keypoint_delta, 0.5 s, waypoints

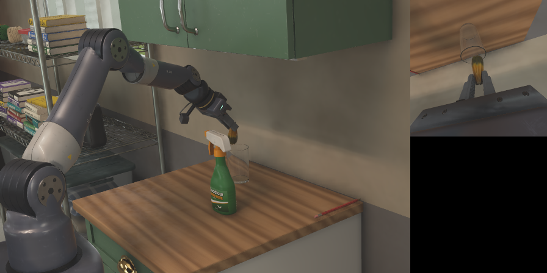R 42 466 1694, 55 75 37, -55 -1 83, 19. Camera 649, -2 28 96, 100 8 0

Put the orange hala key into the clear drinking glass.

R557531534419550451424551444
